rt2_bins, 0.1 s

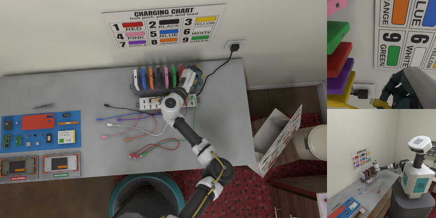R 321 -727 1040, -39 -77 -51, 77 -57 28, 1, tips 18 35 106, 19 57 108, 7 45 63, -10 43 56, -22 42 51. Base. Camera 197 -388 2091, 13 -11 -99, -70 -71 -1

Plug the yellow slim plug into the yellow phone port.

0 132 123 123 136 138 128 255 128 129 128 128 128 128 128 128 128 128 128 128 128 128 128 128 128 128
